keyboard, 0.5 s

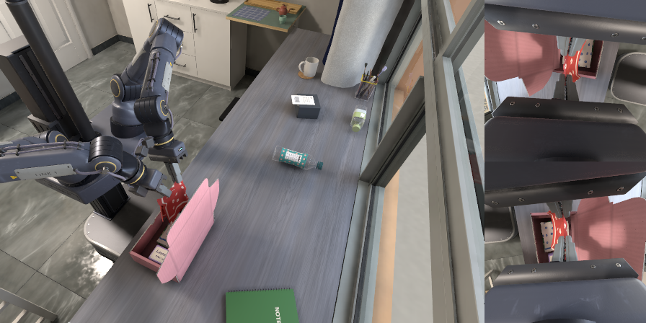R -202 660 452, 42 89 16, 86 -33 -38, 2. L -179 661 506, 22 92 -32, -86 34 37, 2. Base. Camera 891, 3 75 66, 100 -4 0

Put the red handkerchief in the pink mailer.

R> x1 L> x1 B -11 -41 0.0
